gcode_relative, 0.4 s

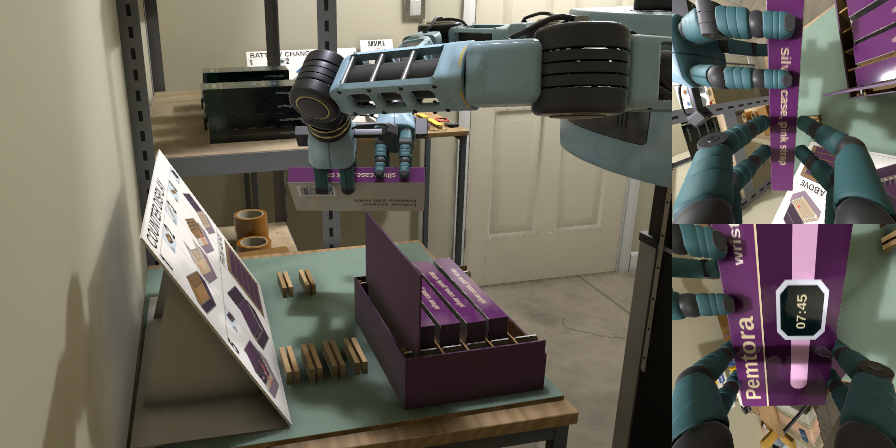R 419 -97 219, 25 66 -71, -25 -66 -70, 88, tips 19 -52 132, 19 52 132, -19 52 132, -19 -53 132. L 510 -86 248, -25 -66 -71, 23 67 -71, 26, tips 19 20 131, 19 -22 131, -19 -22 132, -19 20 132. Base. Camera 750 890 525, -22 -92 -34, -97 24 -2

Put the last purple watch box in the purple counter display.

T1 G91 G1 X-0.2 Y0.7 Z0.6 A0.3 B-0.3 C0.0 S73.6
T1 M100 (thumb) 0.1 -6.1 1.2
T1 M100 (index) 0.0 10.0 3.7
T1 M100 (middle) 0.0 9.9 2.7
T1 M100 (ring) 0.0 -10.4 3.5
T2 G91 G1 X-0.6 Y-0.1 Z-0.1 A0.0 B0.0 C0.0 S7.1
T2 M100 (thumb) 0.0 -16.3 -9.1
T2 M100 (index) 0.0 26.9 -14.3
T2 M100 (middle) 0.0 27.0 -15.1
T2 M100 (ring) 0.0 -26.2 -15.1
